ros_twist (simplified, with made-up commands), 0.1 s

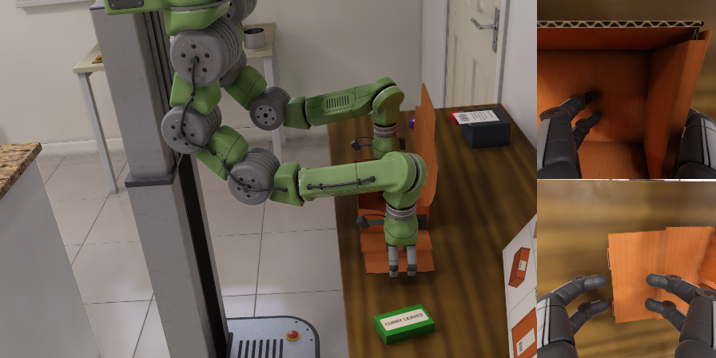R 436 -243 15, 0 16 -99, 3 99 16, 49, tips 18 -32 132, 18 33 132, -18 32 131, -18 -33 131. L 447 96 16, 1 -3 -100, 5 100 -3, 79, tips 18 48 147, 18 -47 147, -18 -47 147, -18 48 146. Base. Camera 294 -1319 849, -10 87 -49, 99 6 -11

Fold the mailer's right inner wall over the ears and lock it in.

right_twist: {linear: {x: -0.001, y: 0.012, z: -0.026}, angular: {x: 0.00, y: 0.00, z: 0.00}}
right_gripper: {position: 0.049}
right_thumb: {thumb_x: 0.000, thumb_y: 0.000, thumb_z: 0.000}
right_index: {index_x: 0.000, index_y: 0.000, index_z: 0.000}
right_middle: {middle_x: 0.000, middle_y: 0.000, middle_z: 0.000}
right_ring: {ring_x: 0.000, ring_y: 0.000, ring_z: 0.000}
left_twist: {linear: {x: 0.000, y: 0.000, z: 0.000}, angular: {x: 0.00, y: 0.00, z: 0.00}}
left_gripper: {position: 0.083}
left_thumb: {thumb_x: 0.000, thumb_y: 0.000, thumb_z: 0.000}
left_index: {index_x: 0.000, index_y: 0.000, index_z: 0.000}
left_middle: {middle_x: 0.000, middle_y: 0.000, middle_z: 0.000}
left_ring: {ring_x: 0.000, ring_y: 0.000, ring_z: 0.000}
cmd_vel: {linear: {x: 0.000, y: 0.000}, angular: {z: 0.00}}
